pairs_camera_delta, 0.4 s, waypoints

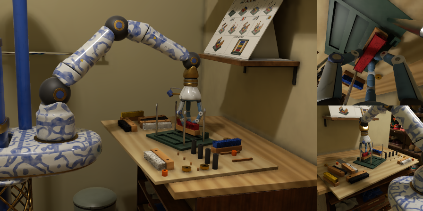R 126 69 1529, -3 100 9, 81 -3 58, 24, tips 0 -26 147, 12 11 144, -13 11 144. Base. Camera 445, 3 -98 -20

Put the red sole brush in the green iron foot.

position x=+3 y=+15 z=+3 rotation rx=-0.6 ry=-0.5 rz=+1.0 grip=-14 thumb thumb_x=+0 thumb_y=+11 thumb_z=-3 index index_x=-5 index_y=-6 index_z=-3 middle middle_x=+3 middle_y=-5 middle_z=-2 | base forward=+0 left=+0 turn_left=+0.0
